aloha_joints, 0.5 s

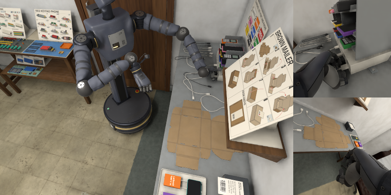R joints 73 29 -72 118 -136 99 -103, 505 -58 969, 0 0 -100, 100 0 0, 12, tips 17 28 106, 17 66 108, 6 44 74, -10 40 66, -22 39 60. L joints 79 34 -119 50 -120 86 -13, 611 523 791, 31 40 -87, 64 -76 -13, 13, tips 17 -27 106, 17 -68 107, 6 -43 74, -10 -40 65, -21 -39 59. Torso joints 665. Base. Camera 1133 -463 1804, -54 34 -77, 60 80 -6
[1.376, 0.601, -2.074, 0.864, -2.090, 1.496, -0.233, 0.14, 0.017, -0.027, 0.106, 0.017, -0.068, 0.107, 0.006, -0.043, 0.074, -0.010, -0.040, 0.065, -0.021, -0.039, 0.059, 1.276, 0.511, -1.252, 2.063, -2.376, 1.736, -1.798, 0.13, 0.017, 0.028, 0.106, 0.017, 0.066, 0.108, 0.006, 0.044, 0.074, -0.010, 0.040, 0.066, -0.022, 0.039, 0.060, 0.665, 0.000, 0.000, 0.000]

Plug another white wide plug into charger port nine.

[1.475, 0.681, -2.119, 1.067, -2.069, 1.570, -0.155, 0.14, 0.017, -0.027, 0.106, 0.017, -0.067, 0.108, 0.006, -0.043, 0.074, -0.010, -0.040, 0.065, -0.021, -0.039, 0.059, 1.277, 0.511, -1.251, 2.064, -2.375, 1.739, -1.797, 0.13, 0.017, 0.027, 0.106, 0.017, 0.066, 0.108, 0.006, 0.044, 0.073, -0.010, 0.040, 0.066, -0.021, 0.039, 0.059, 0.664, 0.000, 0.000, 0.000]
